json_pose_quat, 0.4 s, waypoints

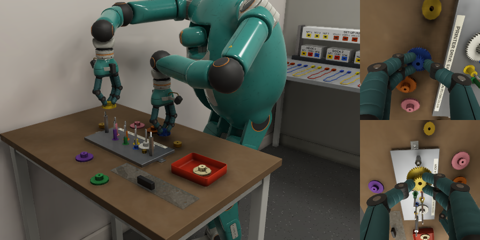R 494 44 138, -1 0 -100, -91 -41 1, 11, tips 0 -16 146, 12 11 147, -12 11 146. L 332 143 43, 0 0 -100, 91 41 0, 10, tips 0 13 145, 12 -15 146, -12 -14 146. Base. Camera 741 1223 506, -38 -86 -35, -92 40 0
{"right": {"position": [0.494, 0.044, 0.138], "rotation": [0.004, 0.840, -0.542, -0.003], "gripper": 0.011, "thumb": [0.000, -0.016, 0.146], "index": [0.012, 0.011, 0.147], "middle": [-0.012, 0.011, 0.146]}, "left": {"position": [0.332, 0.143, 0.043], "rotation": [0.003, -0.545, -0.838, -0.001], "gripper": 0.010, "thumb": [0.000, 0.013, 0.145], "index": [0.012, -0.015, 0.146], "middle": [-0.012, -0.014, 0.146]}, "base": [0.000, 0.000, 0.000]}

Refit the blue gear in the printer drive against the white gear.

{"right": {"gripper": 0.000, "thumb": [0.000, -0.009, 0.143], "index": [0.012, 0.005, 0.144], "middle": [-0.012, 0.006, 0.145]}, "left": {"position": [0.379, 0.165, 0.095], "gripper": 0.000, "thumb": [0.000, 0.005, 0.142], "index": [0.012, -0.008, 0.144], "middle": [-0.012, -0.008, 0.144]}}
